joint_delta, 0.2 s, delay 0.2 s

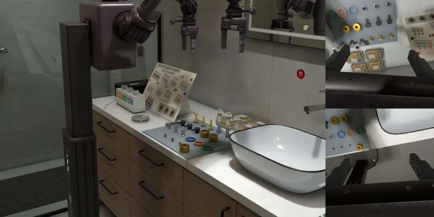R joints -22 139 31 102 -78 43 130, 459 -318 500, 0 0 -100, 0 -100 0, 110. L joints 129 23 -119 97 -74 34 151, 493 104 429, 0 0 -100, 14 99 0, 110. Torso joints 885. Base. Camera -519 -1685 746, 42 86 -29, 90 -44 0

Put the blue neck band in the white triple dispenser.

R499499499501501498501500 L554473426516580542041500 T501 B500500500
